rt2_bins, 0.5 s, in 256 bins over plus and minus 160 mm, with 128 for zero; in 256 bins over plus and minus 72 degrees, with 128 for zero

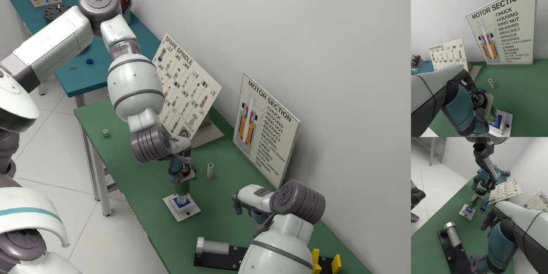R 639 -287 217, 0 1 -100, 4 100 1, 41, tips 22 15 146, 22 100 148, 9 54 93. L 589 -19 187, 10 -9 -99, -75 -66 -2, 22, tips 24 -29 133, 25 -88 135, 9 -54 85. Base. Camera 162 -708 1143, 42 57 -70, 84 -54 7

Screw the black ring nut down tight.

0 128 128 128 128 128 128 166 128 128 128 128 128 128 128 128 128 129 128 128 127 127 43 240 128 128 128 128 128 128 128 128 125 128 128 128
